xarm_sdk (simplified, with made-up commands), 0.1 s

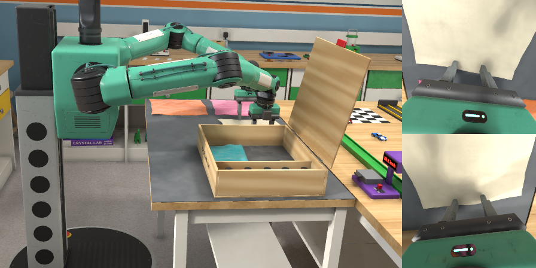R 693 59 19, 0 9 -100, 100 3 0, 55. L 689 283 18, 1 -9 -100, -100 -3 0, 55. Base. Camera 175 -1674 628, 15 93 -33, 99 -14 5
right.set_servo_cartesian([693.4, 59.2, 18.9, 179.8, -5.2, 91.5])
right.set_gripper_position(428)
left.set_servo_cartesian([688.7, 283.2, 18.3, -179.8, -5.2, -88.1])
left.set_gripper_position(427)
base.move(0.0, 0.0, 0.0)

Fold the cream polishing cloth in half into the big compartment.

right.set_servo_cartesian([694.0, 58.8, 15.7, 179.8, -5.2, 91.5])
left.set_servo_cartesian([688.3, 282.3, 14.9, -179.7, -5.2, -88.3])
base.move(-0.1, -0.1, 0.0)
